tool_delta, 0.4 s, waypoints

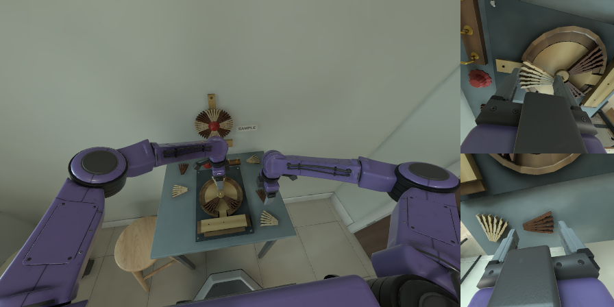R 152 619 338, -1 100 0, -16 0 99, 84. L -50 610 399, 1 100 -3, 13 -3 -99, 72. Base. Camera 1462, 0 73 68, 100 0 0

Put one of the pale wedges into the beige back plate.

R500500518500500499500 L503506512500500500490 B500500500
